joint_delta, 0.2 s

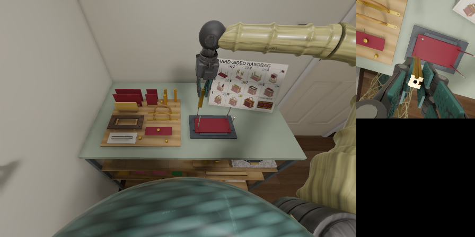R joints 112 56 76 123 103 87 -105, 608 -210 301, 0 1 -100, -17 -99 -1, 17. Torso joints 708. Base. Head -10 51. Camera 124 -14 731, 62 -11 -78, -17 -99 0

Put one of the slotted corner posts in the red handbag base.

R495510492514493495504483 B500500500
